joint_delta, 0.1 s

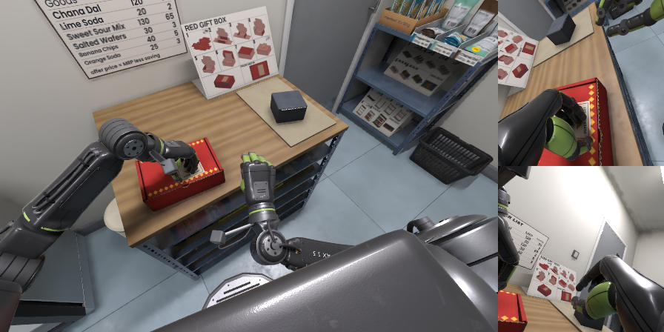R joints 0 29 -58 130 -82 -74 89, 395 -119 1007, 90 -6 -43, 41 -23 88, 2, tips 15 34 124, 16 59 126, 6 43 74, -10 40 66, -21 39 60. L joints 52 27 -56 104 56 -80 5, 459 40 941, -7 11 -99, -57 81 13, 28, tips 15 -24 124, 21 -67 125, 4 -68 124, -12 -71 122, -28 -73 109. Torso joints 471. Base. Head -20 54. Camera 88 -25 1431, 55 -20 -81, -34 -94 0

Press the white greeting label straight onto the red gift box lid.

R500500500501500500499501t500500500i500500500m500500500r500500499l500500500 L526495506505522458512509t500500500i501489503m500492503l500500500 B500500500
